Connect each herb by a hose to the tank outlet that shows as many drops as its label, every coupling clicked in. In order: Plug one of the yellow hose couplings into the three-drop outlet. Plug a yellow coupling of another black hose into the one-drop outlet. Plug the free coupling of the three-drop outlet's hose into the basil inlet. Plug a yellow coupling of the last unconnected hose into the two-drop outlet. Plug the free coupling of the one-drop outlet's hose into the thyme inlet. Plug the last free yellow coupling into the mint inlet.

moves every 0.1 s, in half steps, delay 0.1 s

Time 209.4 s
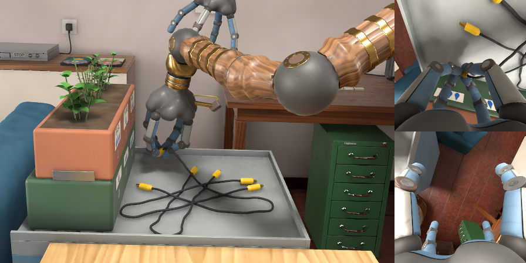C517 R505553667469595509535502594195t500390679i609500679m500609679r391500679e611497721 L480609571474595515582530452013t500518676i509501672m503486675r482497675e551546469

L508498504521452525500e543554491
L508500504522454523500
L508500504525454524500
L508502504526454525500
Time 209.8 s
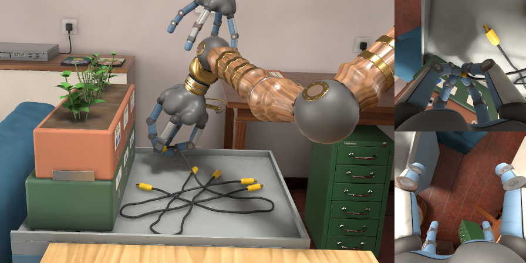C517 R505553667469595509535502594195t500390679i609500679m500609679r391500679e611497721 L481608572452586515586550489013t500518676i509501671m503486675r482497675e562559468

L508504504526456525500
L508508504529458526500e567564520
L508510504533460525500
L506514505536464526500
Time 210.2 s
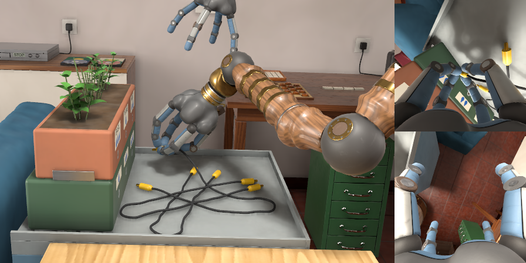C517 R505553667469595509535502594195t500390679i609500679m500609679r391500679e611497721 L481608573433573514573562529012t500518676i509500671m503486675r482497675e577574472

L505514504536466526500
L497514502531472522500e566546533
L487514502523478518500t500488493i487497491m495519487r524505485e541528529
L477512499514486512500e515512524
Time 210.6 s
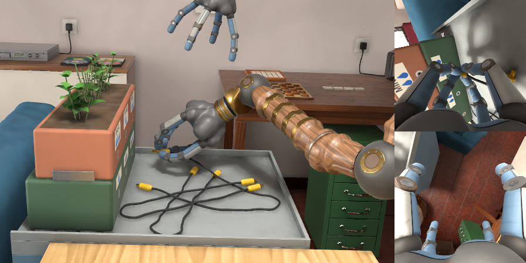C517 R505553667469595509535502594195t500390679i609500679m500609679r391500679e611497721 L480610575419557512552561559012t500517676i509500671m503486675r482497676e592584478

L474510499508492507500e495502516
L479506498
L486502498
L493500498
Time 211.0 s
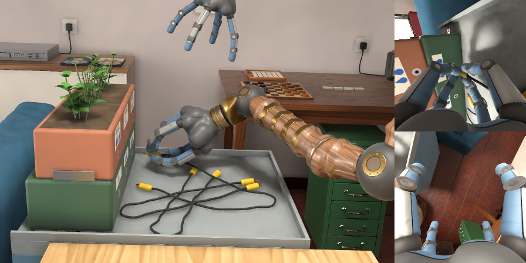C517 R504553667469595509535502594195t500390679i609500679m500609679r391500679e611497721 L475612575416553510546560565012t500518676i509500671m502486675r482497676e591585480

hold
hold
hold
hold
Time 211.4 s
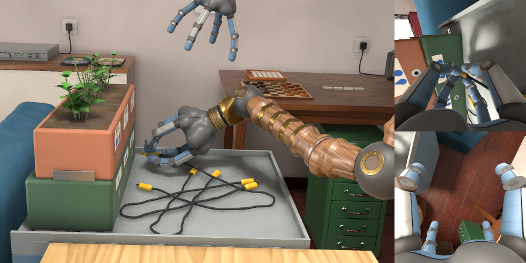C517 R505553667469595509535502594195t500390679i609500679m500609679r391500679e611497721 L474612575416553510546561565012t500518676i509500671m502486675r482497676e591584480

L493498498500500497500
L484496499500500493500
L480494500498502491500
L483494500500502493500m494520486
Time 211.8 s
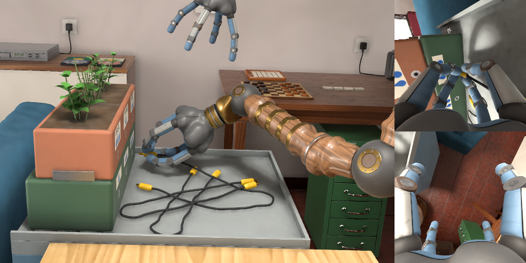C517 R505553667469595509535502594195t500390679i609500679m500609679r391500679e611497721 L472612575418556510548559565012t500518676i509500671m502486675r482497676e587582481

L486494498
L490496497500500497500
L492498499
L493498498
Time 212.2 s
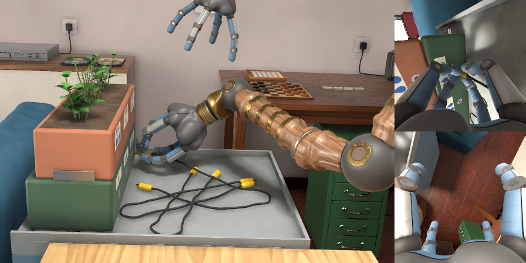C517 R505553667469595509535502594195t500390679i609500679m500609679r391500679e611497721 L468612575420559511551558564012t500518676i509500671m502486675r482497676e583580481

L496498498
Le490494497
hold
hold
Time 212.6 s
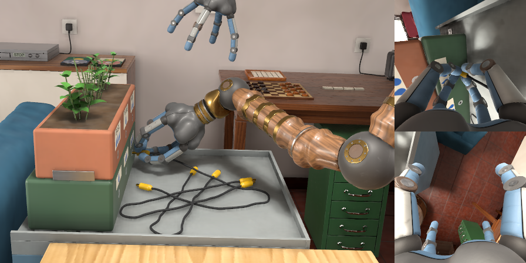C517 R505553667469595509535502594195t500390679i609500679m500609679r391500679e611497721 L468612575420559511551558564012t500518676i509500671m502486675r482497676e582580481

hold
hold
L498500497502494509500
L498500497502490516500
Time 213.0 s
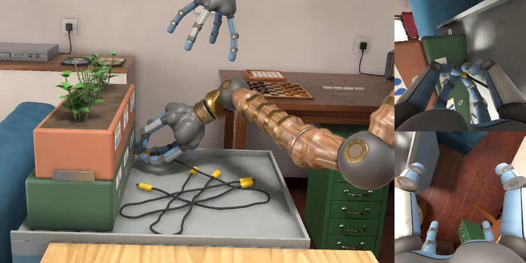C517 R505553667469595509535502594195t500390679i609500679m500609679r391500679e611497721 L468612575418557510549558565012t500518676i509501671m502486675r482498676e583581482

L495500496501486519500
L494500495500486520500
L496504498500486520500t499488493i488497492m498516488r525507484
L493504498501488519500e501502522
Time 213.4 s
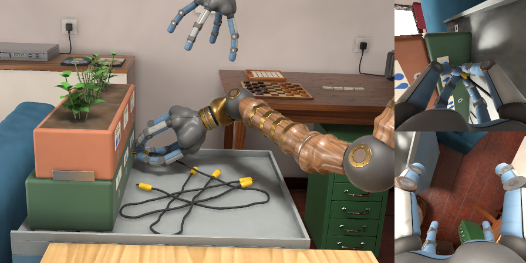C517 R505553667469595509535502594195t500390679i609500679m500609679r391500679e611497721 L467612575411545502534564569009t500518676i508501671m498489673r483497675e587584487

L494502495501492512500t499488493m500514490
Lt499488493m501513491r525507484
hold
L494498495
Lt499488493i488496493m502515490r525508484
